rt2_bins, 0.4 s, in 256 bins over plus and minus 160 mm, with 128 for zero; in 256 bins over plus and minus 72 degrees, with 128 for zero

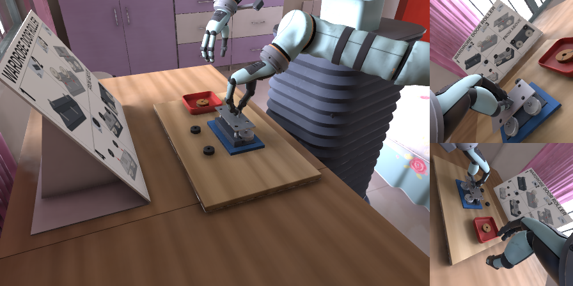R 375 -116 129, 0 -1 -100, 95 31 0, 44, tips 12 11 105, 20 68 105, 5 68 105. L 467 99 83, 19 -3 -98, -96 22 -19, 0, tips 13 -34 103, 20 -43 105, 5 -43 105. Base. Camera 838 569 392, -46 -69 -55, -83 56 0

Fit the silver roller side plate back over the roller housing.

0 128 129 127 128 128 128 116 128 128 128 128 128 128 128 128 128 128 129 127 128 128 128 255 128 128 128 128 128 128 128 128 128 128 128 128
